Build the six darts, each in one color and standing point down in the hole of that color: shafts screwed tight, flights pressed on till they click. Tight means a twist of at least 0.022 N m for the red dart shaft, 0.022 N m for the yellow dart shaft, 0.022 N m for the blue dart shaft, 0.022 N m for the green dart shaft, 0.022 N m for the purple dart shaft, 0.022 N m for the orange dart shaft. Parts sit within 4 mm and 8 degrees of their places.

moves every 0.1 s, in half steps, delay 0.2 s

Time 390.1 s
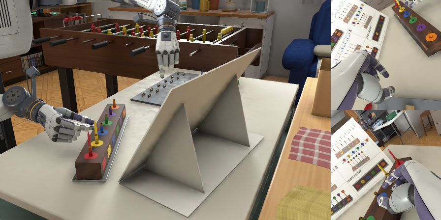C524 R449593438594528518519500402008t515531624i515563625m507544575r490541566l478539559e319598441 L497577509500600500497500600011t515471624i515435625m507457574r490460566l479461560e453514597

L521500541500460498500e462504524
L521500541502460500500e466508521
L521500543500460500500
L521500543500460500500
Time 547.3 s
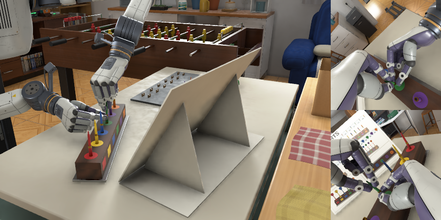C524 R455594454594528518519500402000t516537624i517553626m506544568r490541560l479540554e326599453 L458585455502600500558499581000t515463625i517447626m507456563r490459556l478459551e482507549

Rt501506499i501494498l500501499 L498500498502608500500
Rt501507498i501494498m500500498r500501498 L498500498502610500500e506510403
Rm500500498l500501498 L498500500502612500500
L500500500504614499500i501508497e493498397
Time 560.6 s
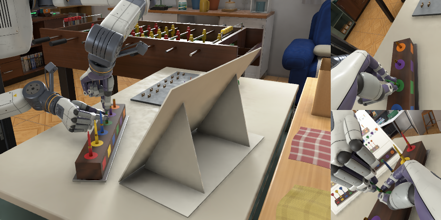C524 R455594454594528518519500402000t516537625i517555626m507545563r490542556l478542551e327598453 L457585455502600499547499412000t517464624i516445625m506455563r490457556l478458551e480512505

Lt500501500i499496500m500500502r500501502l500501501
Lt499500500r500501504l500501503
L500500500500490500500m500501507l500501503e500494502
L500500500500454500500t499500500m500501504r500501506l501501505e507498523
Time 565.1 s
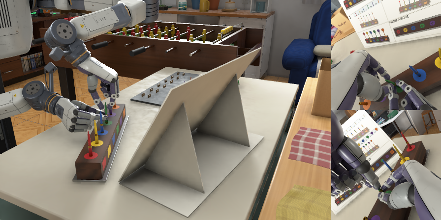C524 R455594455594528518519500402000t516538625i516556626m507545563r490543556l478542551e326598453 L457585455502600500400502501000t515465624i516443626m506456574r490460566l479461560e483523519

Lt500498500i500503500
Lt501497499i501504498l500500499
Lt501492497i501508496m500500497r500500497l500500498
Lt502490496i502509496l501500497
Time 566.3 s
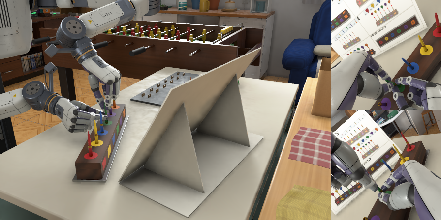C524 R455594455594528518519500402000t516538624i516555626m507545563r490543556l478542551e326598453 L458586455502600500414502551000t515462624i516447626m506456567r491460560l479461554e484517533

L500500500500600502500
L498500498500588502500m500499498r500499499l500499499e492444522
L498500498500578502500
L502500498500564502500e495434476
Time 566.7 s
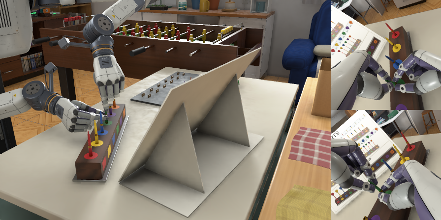C524 R455594455594528518519500402000t516538624i516555626m507545563r490543556l478542551e326598453 L457586455502600501474500597000t515462624i516447626m506456565r490460557l479460552e482509551

L504500499500552500500r500499499l500499499
L504500499500548500500t501491497i501510496e500488490
L502500500500548500500t501492498i501509497r500498499e505530505
L500500500500554500500t501494499i501506498m500500501r500499501l501501501e508562509
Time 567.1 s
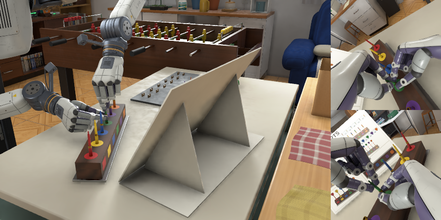C524 R455594455594528518519500402000t516537624i516555626m507545563r490543556l478542551e326598453 L457585455502600500522499598000t515462624i516447626m506455563r490459557l478459552e481497547

L500500500502568500500t500493498i501507498m500500502r500500502l501501502e510578498
Re500500498 L498502500502580500500t500494498i501507498m500501503e509582484
L498502500500594502500t500493498
L498502498502604500500t500493498i502510497m500500501
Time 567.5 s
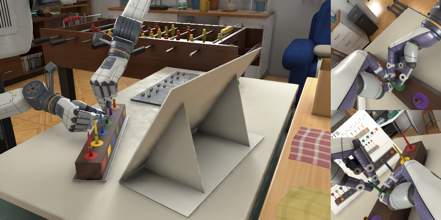C524 R455594455594528518519500402000t516537624i516555626m507545563r490543556l478542551e326597453 L458585455503600500557498582000t516462625i516446626m506455564r490458557l479459552e482507548

L498500498502614500500t500492497i502511496m500499499e507518407
L498500498502614500500t500491497i502512496m500499498r499499499l500500499
L500500500504616499500t501489496r499499498e497496396
L500502500504616497500m500500498l500499498
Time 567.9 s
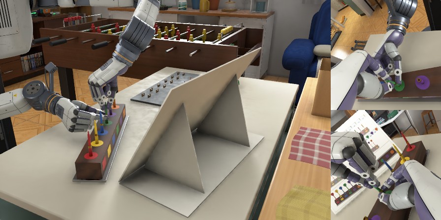C524 R455594455594528518519500402000t516537624i516555626m507545563r490543556l478542551e326598453 L457585455502600499597498524000t516462625i517447626m506456566r490458558l479459553e484516535

L500500500504616497500e486482401
L500500500504616497500t500490497e483476408
L502500500503590495500
L502500500501542496500
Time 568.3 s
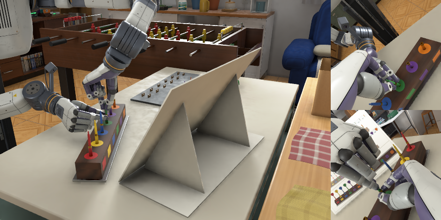C524 R455594455594528518519500402000t516537624i516555625m507545563r490543556l478542551e326598453 L457586455501600499584499446000t516462624i516447626m506455563r490457556l478458551e482516516

Rt501509498i501492497
Rt501505499i500496499m500500501r500500501l500500501 Li502510496
L506502501502500498500t502494498
Rt500504499i500496499m500500502r500500502l500499502 Lt502495498i502508497m500500501l500500501
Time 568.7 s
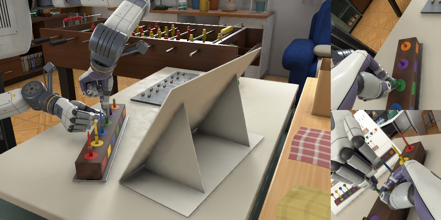C524 R454594454594528518519500402000t516542623i517550624m507545563r490543556l478542551e326598453 L456585455501600499556499417000t514458623i517449626m506455563r490457556l478458551e481514507

Rt500506498i501495498m500500501l501500501 Lt502501500i500501499m500501505r501502503l501502503
L506500501t501507501i499494500m500501509r500501505l501502506
Ri501494498m500500499r499500499l500501499 Lt501509501i498491500m500499508r500502508l501502507
Lt501509501i498490500m500500506r500501506
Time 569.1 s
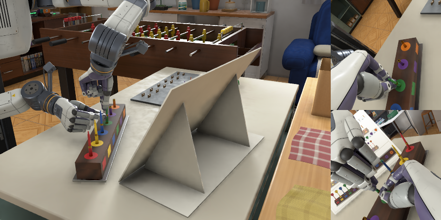C524 R454594454594528518519500402000t515543623i517550624m507545564r490543557l478541552e326598453 L456585455501600500556499417000t514458623i517448626m506456564r490458557l478458552e480514507

Rt501503499i500497499 Li499494500r500501505l500501503
Rm500500501r500500501l501499501 Lt500502500i500498500r500500502
Rm500500502 Lm500500501
Rl501499502 L502502500498472500500t500499500i500501500
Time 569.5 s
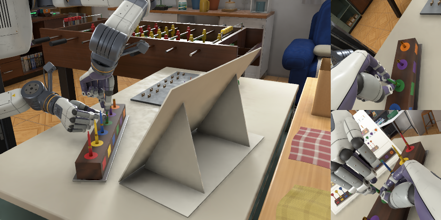C524 R454594454594528518519500402000t514543623i517550625m507545564r489543557l478542551e326598452 L457585455502600500556499417005t515467624i515439625m506456573r490460565l479461559e480513507

Rr500499501 L502502500498428500500e514502546
Rm500500501 L504502501498398500500
L504500501498390500500
L502500500496386501500e512506600
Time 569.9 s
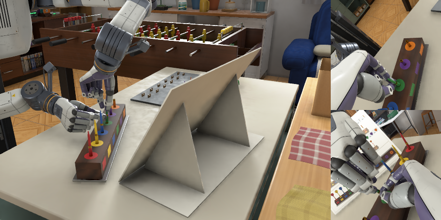C524 R454594454594528518519500402000t514543623i517550624m507544565r490542558l479541553e326598453 L457585455502600499567498426005t515467624i516439625m507456574r490460566l479461559e482514511

L502500500496386501500e509494600
L502500502496386501500
L502502502496388501500e496490599
L502500502496394501500
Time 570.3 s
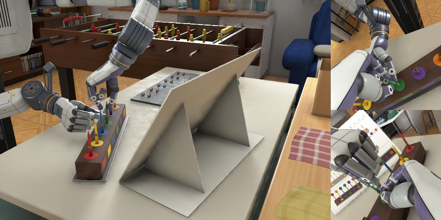C524 R454594454594528518519500402000t514543623i517550625m507544566r490542559l479541553e326598452 L457585455503600500600497505004t515467624i516440625m507456574r490460566l479461559e484514529

L502500500496404501500e490470569
L502500502496414501500e490458549
L502500500496426501500
L500500500496436501500e494454509
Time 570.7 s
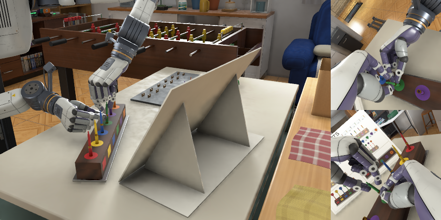C524 R454594454594528518519500402000t514543623i517551625m507544566r490542559l479541553e326598452 L457586455503600501570498572004t515467624i516440625m507456574r490460566l479461559e483511546

L500500502498444500500
L500498502498446500500
L500502502498442502500
L502502500498436500500
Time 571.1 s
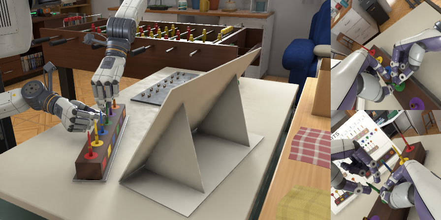C524 R454594454594528518519500402000t514543623i517550625m507544566r490542559l479541553e326597452 L457585455502600500529499596004t515467624i516440625m507456574r490460566l479461559e481502550

L504502499498430500500
L502500500498422500500e505540483
L502500500498408500500
Re506506501 L502500500498394498500e514534421
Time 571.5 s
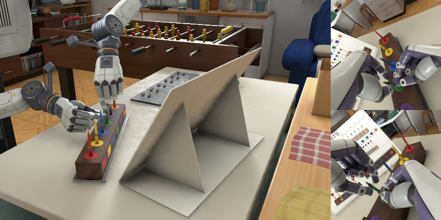C524 R454594454594528518519500402000t514543623i517550625m507544566r490542559l479541553e326597452 L457586455502600500485500599004t515467624i516440625m507456574r490460566l479461559e481509552

L502498500498390498500
L500500498498388500500e505532378
L500502500500388500500
L500502500500386500500e489524378
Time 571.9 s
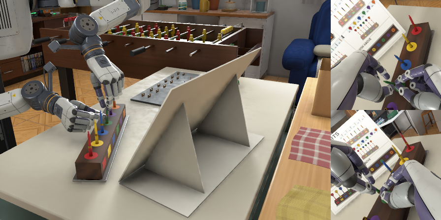C524 R454594454594528518519500402000t514543623i517550625m507544566r490542559l479541553e326599453 L457585455502600499424502565004t515467624i516440625m507456574r490460566l479461559e484516539

L498504502500386502500e484486381
L500502500502406500500e487462407
L502500500504450499500
hold
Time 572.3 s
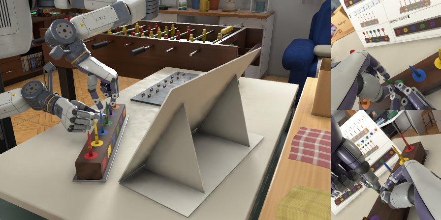C524 R454594454594528518519500402000t514543623i517550625m507544566r490542559l479541553e326598452 L457585455501600498400501500004t515467624i516440625m507456574r490460566l479461559e482519516

hold
hold
L500500500500500500500
hold
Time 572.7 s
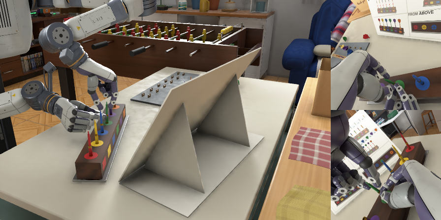C524 R454594454594528518519500402000t514543623i517551625m507544566r490542559l479541553e326598452 L457585455502600500405502469004t515467624i516440625m507456574r490460566l479461559e481517510

Rt501500500i500500499m500499502r500500502l501500501
Rt501493501i499506500m500499505l500500503 L502502500
Rt501488502i498512501m500500506r500499506l500500504
Rt501487502i498512502m500500503
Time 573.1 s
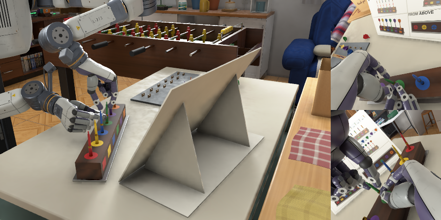C524 R454594454594528518519500402000t514543623i517551624m507544566r490542559l479541553e326598452 L457585455502600499405502469004t515467624i516440625m507456574r490460566l479461559e481517509

Rt501489501i499509501m500500502r500499505
Rt500496500i499503500m499500502r500500502l500500501
R500500500i500501500l500499501
Rt500501500m500500502
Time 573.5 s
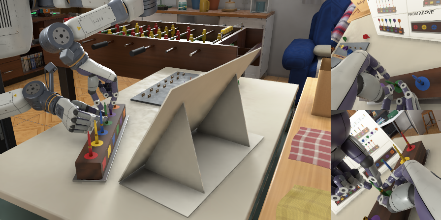C524 R455594455594528518519500402007t515531624i515562626m507544572r490540565l478541557e326598453 L457585455502600500405502469004t515467624i516440625m507456574r490460566l479461559e481517509

hold
Rl501499501
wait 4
R502500500
hold
hold
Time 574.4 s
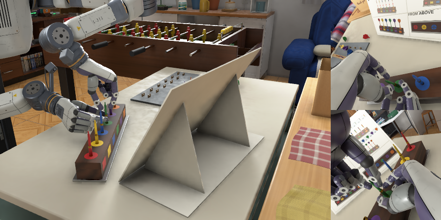C524 R455594455594528518519500402009t515530624i515564626m507544574r490540566l479539559e326598453 L457585455502600500405502469004t515467624i516440625m507456574r490460566l479461559e481517509

hold
Rt500505500i501494500
hold
Rt500505500i501494500
Rt500505500i500494500
Rt500504500i500494500
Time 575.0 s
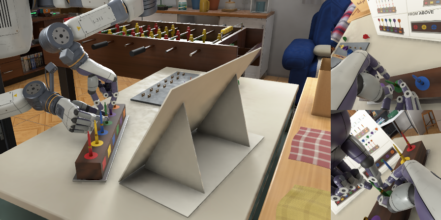C524 R455594455594528518519500402004t515533624i516560626m507544574r490540566l479539559e327598453 L457585455502600500405502469004t515467624i516440625m507456574r490460566l479461559e481517509

Rt500505500i501493499
Rt500504499i501495498m500500499
Rt501509496i502492496m500500497r500500498l500500498
Rt501511496i502490496r500500497
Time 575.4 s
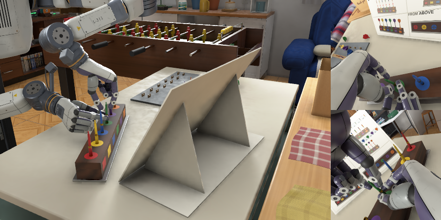C524 R455594455594528518519500402000t515536625i516555627m507544574r490540566l479539559e327598453 L457585455502600500405502469004t515467624i516440625m507456574r490460566l479461559e481517509

Rm500500497l501500497
Rt500511497i501489497m500500497r500500497
Rt501511497i501489496m500500497r500500497l501501498
Rm500500497l500500498
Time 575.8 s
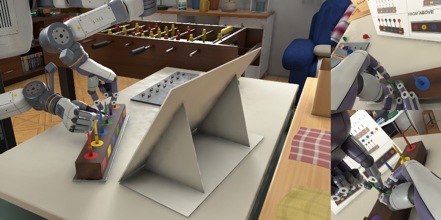C524 R455594455594528518519500402000t515537624i517555626m507544571r490540563l479539557e327598453 L457585455502600500405502469004t515467624i516440625m507456574r490460566l479461559e481517509

Rm500500497r500500497l500500498
Rm500500497l500500498
hold
Rm500500497r500501497l500501498
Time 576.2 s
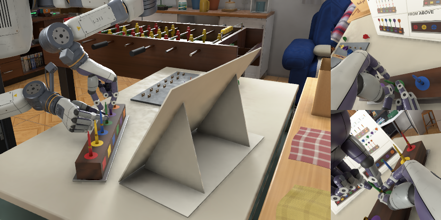C524 R455594455594528518519500402000t515537625i516554626m507544568r490540561l479539555e327598453 L457585455502600500405502469004t515467624i516440625m507456574r490460566l479461559e481517509

R500500498 Le499490496
hold
Rm500501498r500501499l500501499 Le499484494
L500500502
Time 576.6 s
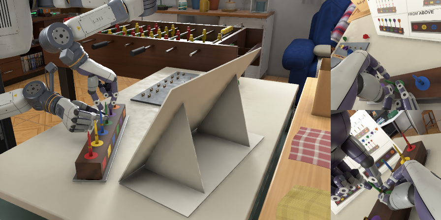C524 R455594455594528518519500402000t515537625i516554626m507544564r490541557l479540552e327598453 L457586455502600500405502469004t515467624i516440625m507456574r490460566l479461559e481516509

hold
Rr499501499
hold
hold
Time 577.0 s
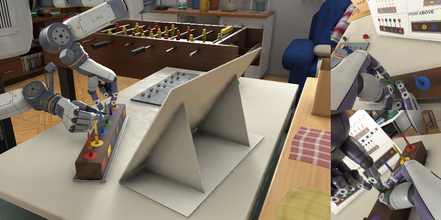C524 R455594454594528518519500402000t515537625i516554626m507545563r490542557l478541551e327598452 L457585456502600499405502469004t515467624i516440625m507456574r490460566l479461559e481514509

L500500498
Le499486496
hold
hold
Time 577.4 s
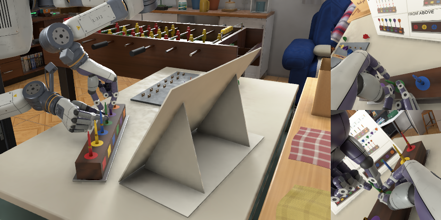C524 R455594454594528518519500402000t515537625i516554626m507545563r490542556l478541551e327598452 L457586455502600500405502469004t515467624i516440625m507456574r490460566l479461559e481514509

hold
hold
Rt501512496i502489496r500501500 Lt500496500i501504500
Rt501513496i502488496
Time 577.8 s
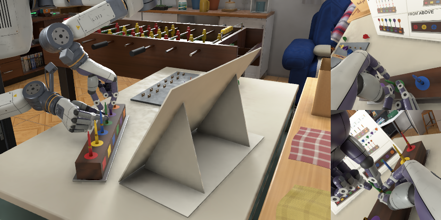C524 R455594454594528518519500402000t515537625i516554626m507545563r490542556l478541551e327598452 L457585455502600499405502469004t515467624i516440625m507456574r490460566l479461559e481512508

Lt500496500i501505500
Lt500496500i500505500
Lt500496500
Lt500500499i500502500
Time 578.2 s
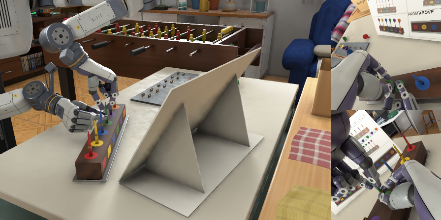C524 R455594454594528518519500402000t515537625i516555626m507545563r490543556l478541551e327598452 L457585455502600499405502469000t515463624i517444626m507456574r490460566l479461559e481512508

Lt500496498i501505498m500500499
Lt501491497i502509496m500500497r500500497l501499498
Lt501488496i502511495
Lm500500497r500500497l501500497
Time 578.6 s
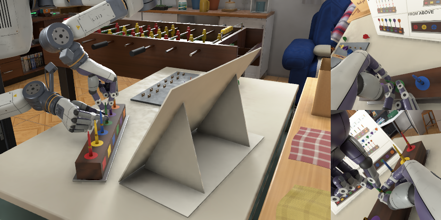C524 R455594454594528518519500402000t515537625i516555626m507545562r490543556l478541551e327598452 L457585455502600499405502469000t515463624i516446626m507456574r490460566l479461559e481512508

Lm500500497r500500497l500500498
Lt501491497i501508497m500500497l500500498
L500498500500504500500t501495499i501505499m500500497r500500497l500500498
L500498500500526500500t501497499i501504499m500500497r500500497l500499498
L502500500500550500500m500500497r500499498
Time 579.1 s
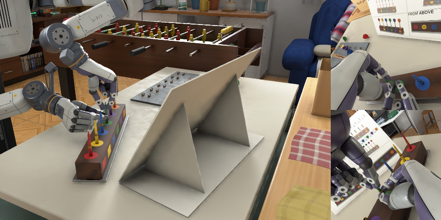C524 R455594454594528518519500402000t515537625i516555626m507545562r490543556l478541551e327598452 L457586455502600499405502469000t515461624i516446625m507456569r490460561l479460556e481512508

L502500500502562500500l500499499e510472541
L500500500502562500500
L500500500500540500500
L500500500500516500500
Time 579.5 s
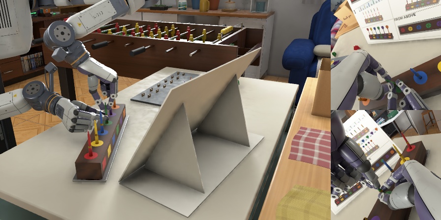C524 R455594454594528518519500402000t515537625i516555626m507545562r490543556l478541551e327598452 L458585455502600500400502497000t516462624i517446625m507456566r490459559l478459554e482509513

hold
hold
L500500500500544500500e504484540
L500500500502590500500t498495499m500500501r500499500
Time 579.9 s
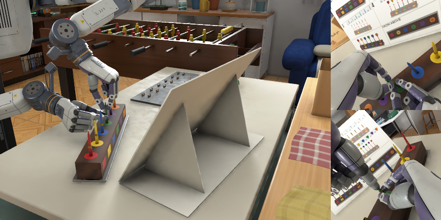C524 R455594454594528518519500402000t515537625i516555626m507545562r490543556l478541551e327598452 L458586455502600500401502516000t516462624i517445625m507456566r490459559l478459554e483508517

L500500502502612500500i501505498e505466615
L500500500502616500500t499493498i501507498m499500500r500499499
R500500500 L500500498502618502500t501493497i501508497m500500498l500500499e488464599
L500500498500612502500t502492497i501508497r500499498l500499498e483448567
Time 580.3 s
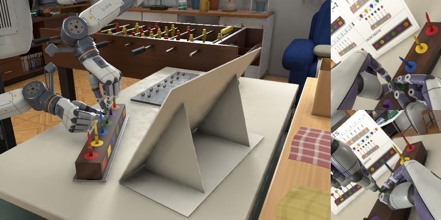C524 R455594454594528518519500402000t515537625i516555626m507545562r490543556l478541551e327598452 L458586455502600500421502561000t515462624i517446625m507456566r490458559l478459554e483503530

L500498500498582502500t502492497i501509496m500499498
L498498500498552502500i501509496m500499498r499499498
L496498499500538502500t502493498l500500499
L498498498500536500500
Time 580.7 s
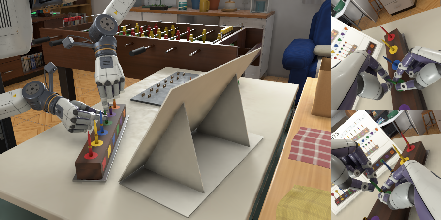C524 R455594454594528518519500402000t515537625i516555626m507545562r490543556l478541551e326598452 L458586455502600500483500599000t514459623i517447625m506456564r490457557l478458552e481494544

L496500501500534500500e492468479
L496500501502532502500e498486490
L496500501502532502500t502494498e501498496
L498500500500532500500e502504498
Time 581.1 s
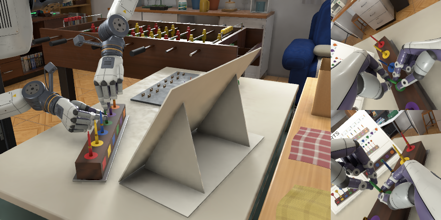C524 R455594454594528518519500402000t515537625i516554626m507545562r490543556l478541551e326598452 L458586455503600499507500600000t514457623i517448624m506455563r489457556l478458551e479486540

L498500498500532500500
L496500499500530502500
L496500501502532502500t502498499i501504499e514566536
L498500502502532500500t502503502i499495502m500502506r501502505l501502504
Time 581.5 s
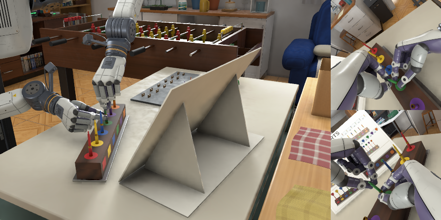C524 R455594455594528518519500402000t515537625i516554626m507545562r490543556l478541551e326598453 L458585455503600499531500595000t514457623i517449624m506455563r489457556l478458551e479487540

L498500502502532500500t502500502m500502511r501503510l501503509e508556521
L498502500500532500500l501502508
L500502500502556500500t502500500i500501500e510572498
L500502500502586500500t502496498i501507498m500499500r500499500l500499500
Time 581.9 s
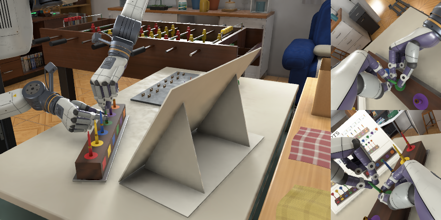C524 R455594455594528518519500402000t515537625i516554626m507545562r490543556l478541551e326598453 L458585455503600500552499586000t513459624i516445625m506457568r490459561l478461555e481499545

L500502500502606502500m500500497r500500497l501500497
L498500498502612502500t501494498i501507498
Rt503514495i502489496 L496500499504616499500m500500497r500500497l501500497e503516397
L498500502504616499500t501497499i501504499m500500497r500500497l500500498e497502396
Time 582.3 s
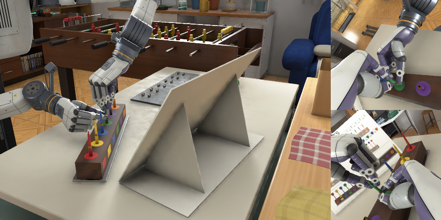C524 R455594455594528518519500402000t515537625i516554626m507545562r490543556l478541551e327598453 L458585455502600499588498547000t514459624i516445626m506456572r490460565l479461558e483511540

L500500502504616499500i501504498m500500497
L501500504504614499500m500500497r499499498l500499498e485490409
L501500504504616497500e481480410
Re498500498 L501500504504614497500e480474422
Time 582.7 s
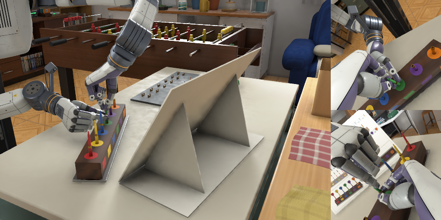C524 R455594455594528518519500402000t516536625i517554626m507545562r490543556l478541551e327598453 L457585454502600499594498467000t514458624i516446626m506456569r491460561l479461555e483513520

L501500504504612499500r500499499
L503500504504614499500t501497499i501505498e482482451
Rt501512496i501491497 L504500501502580498500t501496498i501506498m500499499r500499499
Rt501507498i501496499m500500502r500500501 L504500499502538498500t501495499i501507498m500499498r500499498l500499499
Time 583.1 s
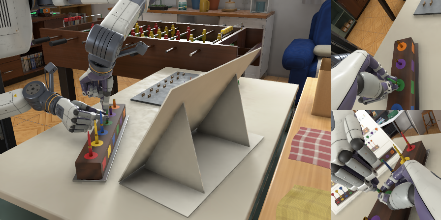C524 R455594455594528518519500402000t516537624i517553626m507545562r490543556l478541551e327598453 L456586455501600499540499408000t514458623i517447625m507456567r490459560l479460554e479510504

Rt500502500i501496499m500499503r500499502l501500502 Lt501494498i501508497m500499497l500499498
Rm500499503l501499502 Lt502493498i502510497r500499498
Rm500499502r500499502 L505502497498498500500i502510496m500500498r500499498l500499498
Rt500503499i500495498m500500502l500499501 Lt502495498i502509497m500501500r499500500l501500500
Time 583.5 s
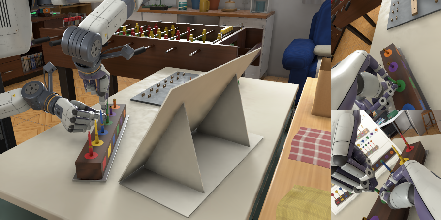C524 R454594454594528518519500402000t515543623i517550625m507545564r490543557l478541552e326598452 L456585455502600500503500400000t514457623i516447625m507455565r490458558l478459553e478508499

Rl500500501 L504502499t501499500i500503499m500500502r500502503l501502502
Rt501504499r500500501 Lt500503501i499499500m500499503r500502504
Lt500505501i499497500m500499503
Lt500507500i499495500m500500502l500500501
Li499496500
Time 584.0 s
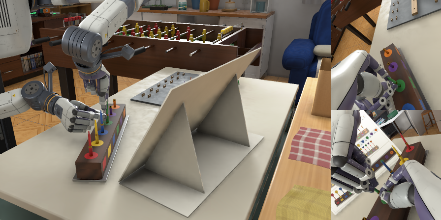C524 R454594454594528518519500402000t515542623i517549625m507544567r490542559l478540554e326598452 L456585455502600500503500400000t514457623i516446625m507456565r490459559l479460553e478508499

Lm500501501
Li500498500l500500501
L502500500500496500500t501502501m500500502r500500502l500500502
L502500500498462500500m500500502l501501502
